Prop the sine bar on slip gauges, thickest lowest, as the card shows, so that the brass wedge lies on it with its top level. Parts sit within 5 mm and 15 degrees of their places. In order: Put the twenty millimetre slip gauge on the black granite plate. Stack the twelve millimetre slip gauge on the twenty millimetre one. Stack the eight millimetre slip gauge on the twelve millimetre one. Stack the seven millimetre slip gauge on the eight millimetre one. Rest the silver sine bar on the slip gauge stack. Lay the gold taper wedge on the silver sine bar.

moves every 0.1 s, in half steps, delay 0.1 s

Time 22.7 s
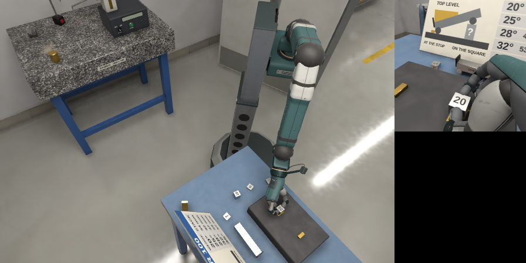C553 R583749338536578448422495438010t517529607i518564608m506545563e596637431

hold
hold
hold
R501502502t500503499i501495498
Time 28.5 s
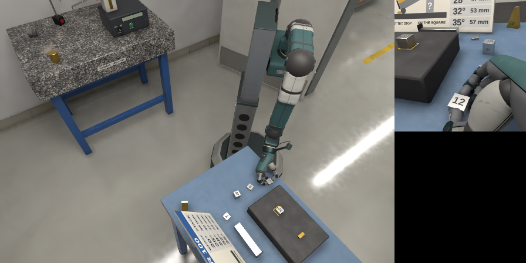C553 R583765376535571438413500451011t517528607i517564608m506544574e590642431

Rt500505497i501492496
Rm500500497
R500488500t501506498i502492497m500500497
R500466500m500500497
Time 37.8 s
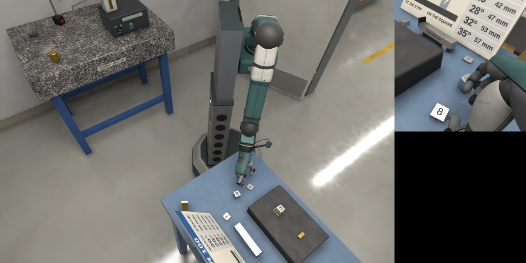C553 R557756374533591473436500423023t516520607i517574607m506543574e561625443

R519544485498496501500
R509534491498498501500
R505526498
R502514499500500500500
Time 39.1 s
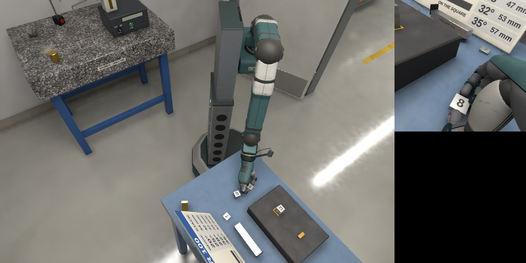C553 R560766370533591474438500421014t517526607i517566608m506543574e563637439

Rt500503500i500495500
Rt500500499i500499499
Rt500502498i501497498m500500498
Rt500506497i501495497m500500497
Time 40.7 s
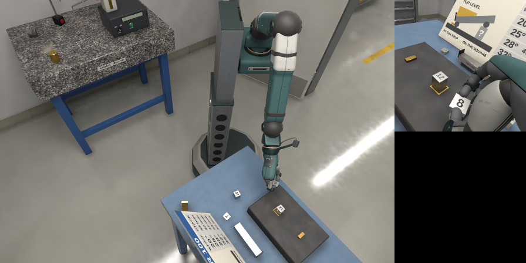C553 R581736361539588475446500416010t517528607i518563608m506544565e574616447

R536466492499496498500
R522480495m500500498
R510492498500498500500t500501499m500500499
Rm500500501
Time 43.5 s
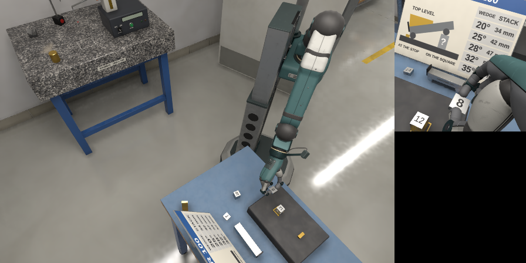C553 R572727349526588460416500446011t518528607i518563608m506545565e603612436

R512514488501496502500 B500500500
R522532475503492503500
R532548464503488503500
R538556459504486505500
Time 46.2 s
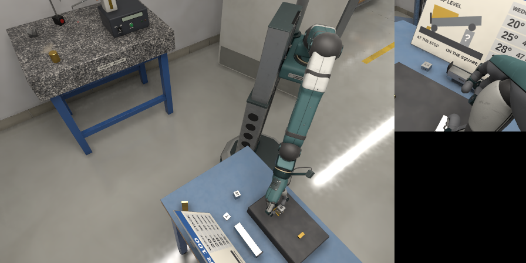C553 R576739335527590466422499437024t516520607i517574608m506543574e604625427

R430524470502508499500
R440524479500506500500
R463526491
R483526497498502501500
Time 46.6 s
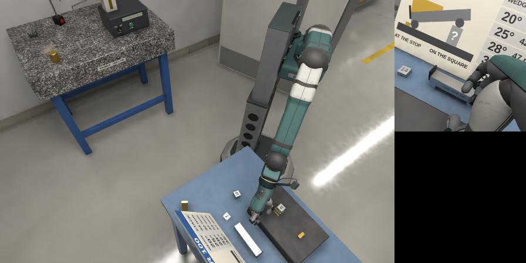C553 R562744329525591466419500441024t516520607i517574608m506543574e598637425

R494518501
hold
hold
hold
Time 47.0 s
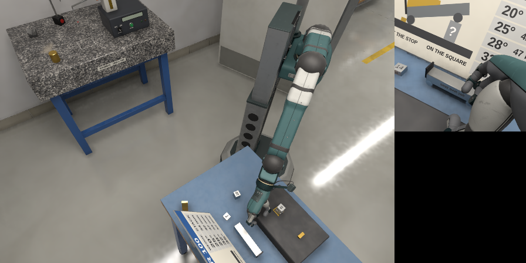C553 R561747329525591466419500442024t516520607i517574608m506543574e597640425

B499500500
B492500500
B478500500
B463500499
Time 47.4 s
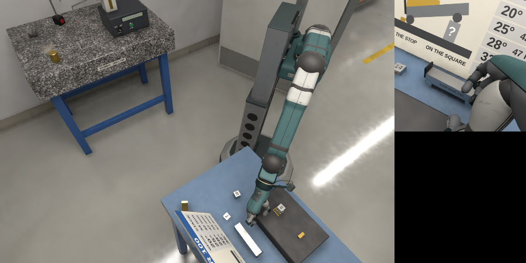C553 R560747329524591466419500441024t516520607i517574608m506543574e596640425

B452500497
B446500497
B444500498
B448500498
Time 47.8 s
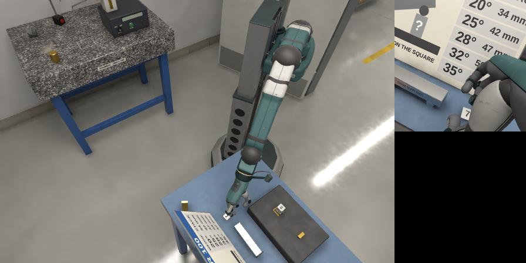C553 R540747339525591466419500441024t516520607i517574608m506543574e578640434

B456500498
B470500499
B485500500
hold
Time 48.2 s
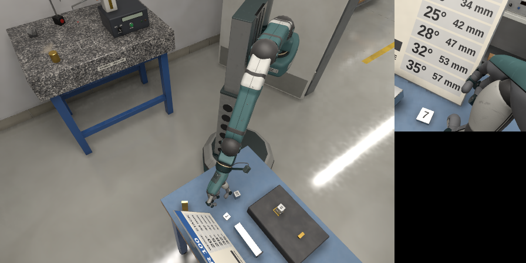C553 R524747347525591465419500442024t516520607i517574608m506543574e561640442

hold
hold
hold
hold
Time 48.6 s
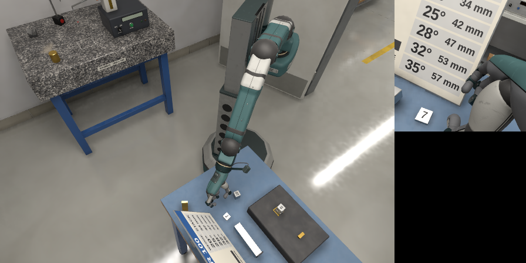C553 R524747347524591466419500442024t516520607i517574608m506543574e560640442

hold
R509516487500498500500 B500500500
R517534475500496500500
R526550466500494500500
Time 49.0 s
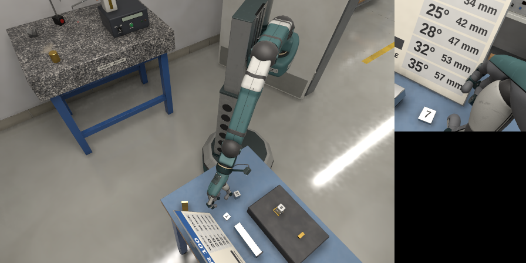C553 R526749345525591466419500441024t516520607i517574608m506543574e561642442

R532558464500494500500
R529556472500494500500
R520546482498496501500
R511534491
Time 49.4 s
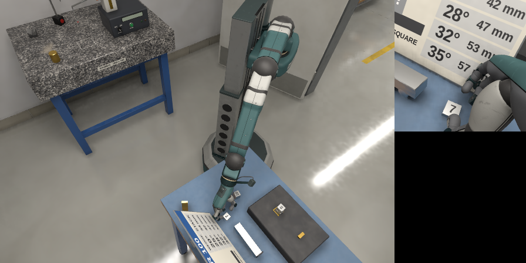C553 R532761338526591468422500437024t516520607i517574608m506543574e563656438

R505524496
R501514497
R500506500500500500500
hold
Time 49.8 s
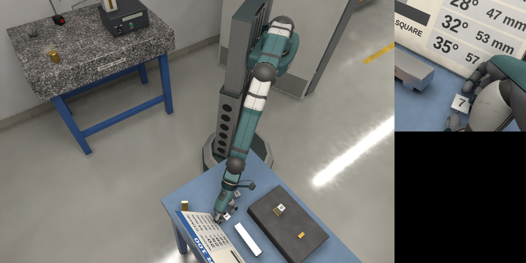C553 R532766337526591467422500437024t516520607i517574608m506543574e564663438

hold
Rt501505500i500495500
hold
Ri500495500
Rt500503500i501495500
Ri501495500
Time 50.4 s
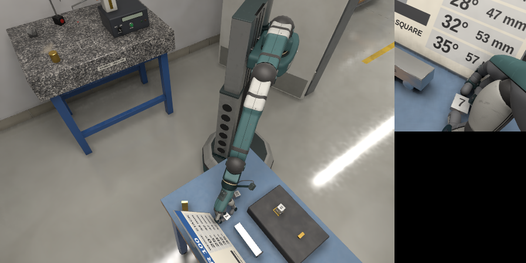C553 R532766337526591467422500437017t517524606i517569608m506543574e564663438

Rt500502500i501495500
Rt500503500i500495500
Rt500503500i500495500
Rt500500499i500499499
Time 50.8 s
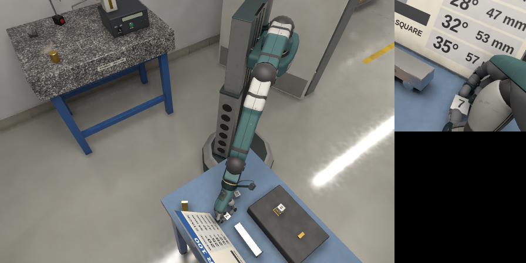C553 R532766337526591467422500437011t517527607i518563608m506543574e564663438

Rt500502498i501497497m500500499
Rt500506497i501494496m500500497
hold
R500486500t500506498i501492497m500500497
R503462501t500505498i501493497m500500497
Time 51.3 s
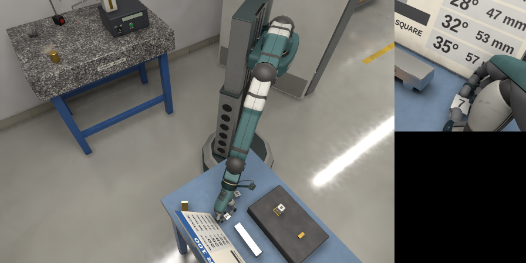C553 R532766337526591467422500437010t517528606i518563608m506543571e564663438

R513440509t500502499i501495498m500500497
R533428525497498499500m500500497
R549424539497498497500m500500497
R557426549i501494498m500500497
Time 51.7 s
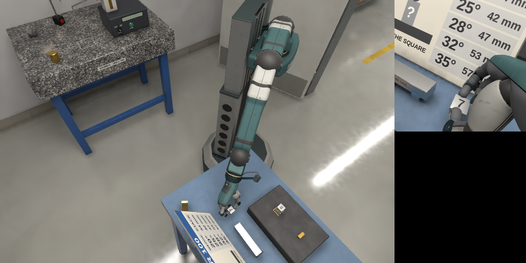C553 R537752341527590466423499437010t518529607i518563608m507543567e565649439

R559432557498498496500t500503498m500500497
R558436564498498496500t500504497i501493497m500501498
R557440568t500505497i502492496m500501498
R556444571499498498500
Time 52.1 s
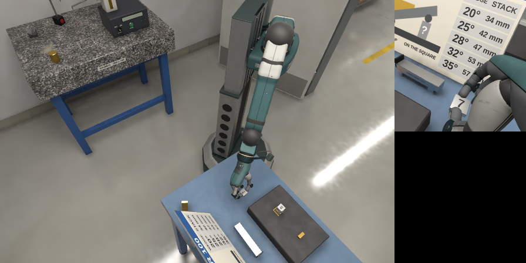C553 R549738354529589464423499436010t518529607i518563608m507544564e570626444

R551450569499498498500i501491496m500501499
R544460563499498498500
R537470552
R526480534499500498500
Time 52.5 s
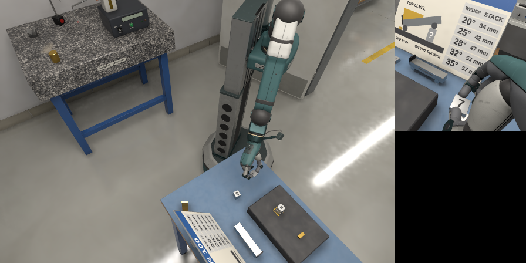C553 R558727368530588463424499435010t518529607i518563608m506545563e575610452

R515488519
R508496507502500499500t499504497i501493496
Rt499502498i501495498
Rt499501499m500500501
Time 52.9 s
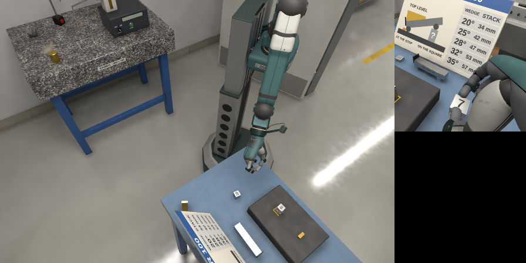C553 R561725372531587463424499435010t518529607i518563608m506545563e577605456

hold
Rm500499502 B503500498
Rt499501498 B512500493
B526500485
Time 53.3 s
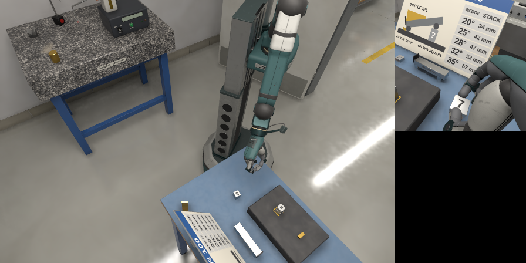C553 R561725372531587463424500435010t517528607i518563608m506545564e577605455

B539499478
R504502498 B548499472
B555498468
B561498465
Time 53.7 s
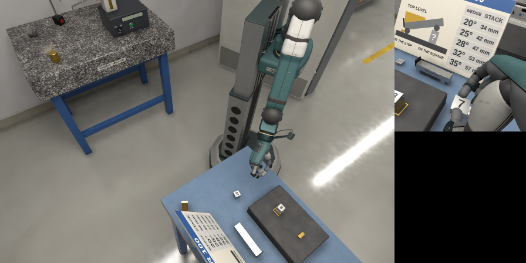C553 R566725365528587461419500441010t517528606i518563608m506544565e587605449

B562498465
B560498466
B555498468
B547499474
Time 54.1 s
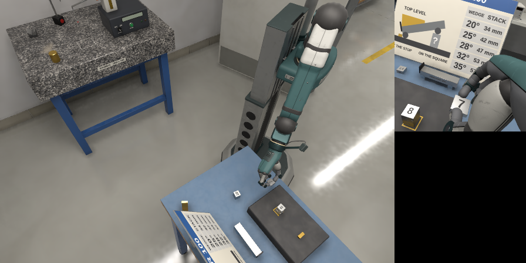C553 R572725355524588458413499450010t517528606i518563608m506544565e601605436

B536499480
B524500486
R499498503 B511500494
hold
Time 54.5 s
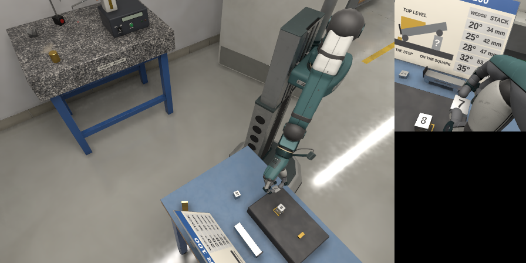C553 R575726349522588457411500455011t517528606i518563608m506544565e610605427

hold
hold
hold
R509516487501496502500
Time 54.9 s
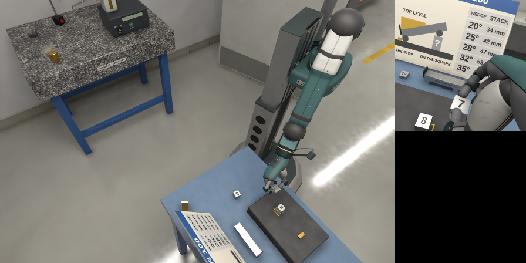C553 R575725349522587457411500455011t517528606i518563608m506544565e610605426

R516532473501492502500
R525548462502488504500
R529556458502486505500
R528552465502488504500t500502499i501495497
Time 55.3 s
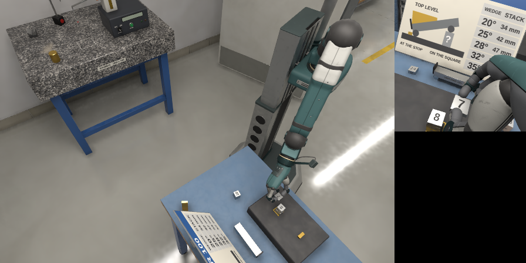C553 R579733343523589459414498449011t517528606i518563608m506544565e610611421

R523544474501492502500t500503499i501494497m500500499
R514534487501496502500t500504499
R506524495t500504498m500501498
R502510499498500501500
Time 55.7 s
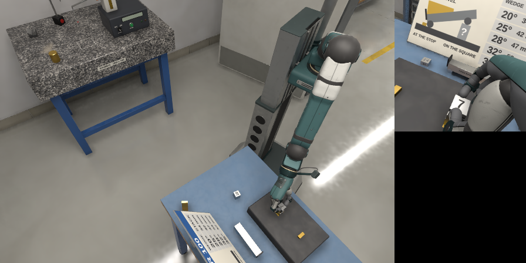C553 R583742339523589462417498444010t517528607i518563608m507544564e611619415

hold
R500502500500500500500i501493497
hold
Rt500503499i501494498
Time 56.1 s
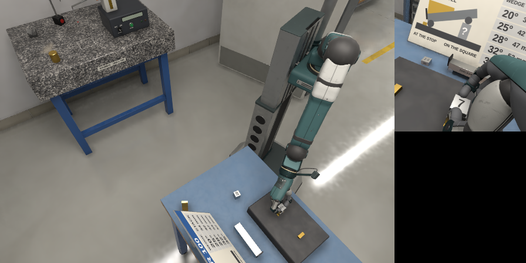C553 R583743338523589461417497444011t518529607i518563608m506545563e610621414

Rt500501499i501498499
Rt500499500i500501500
Rt499496501i499503500
Rt499494501i499505500
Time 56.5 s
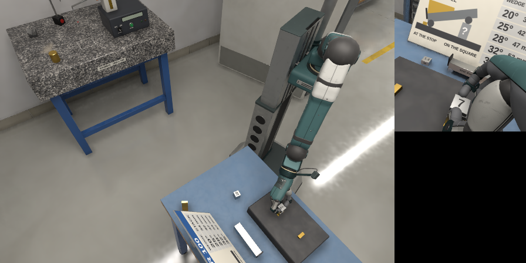C553 R583743338523589461417497444012t518528607i518564609m506545563e610621414

Rt499490500i499511499m500499505
Rt499495499i499508499m500499506
Rm500500506
R500496500m500500506
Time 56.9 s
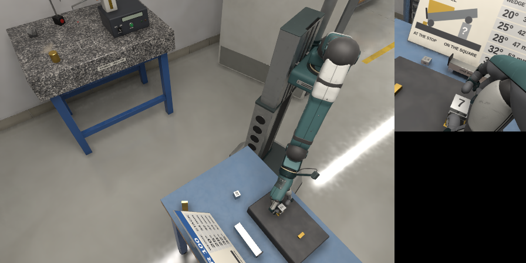C553 R583743338523589461417497444024t516520607i516574608m506544568e610621414

R500482500i500499500m500499505
R500464500m500499504
R501446502
R500436504
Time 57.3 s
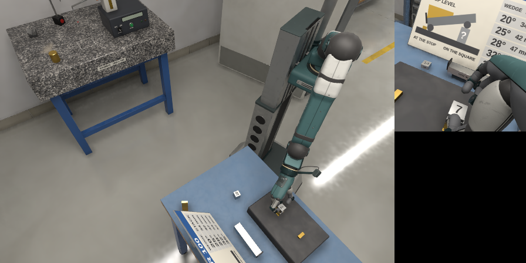C553 R583738338523589461417497444023t516520607i516573608m506543574e611618416

R496438506
R496444506500502500500
R498458505
R498472505
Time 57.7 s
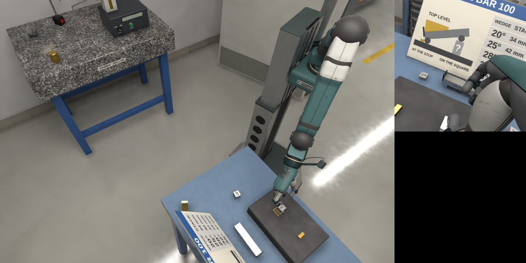C553 R582725340523589461417497445023t516520606i516573608m506543574e614608422

R499486503
hold
hold
hold
Rt501500501i500501502m500500501
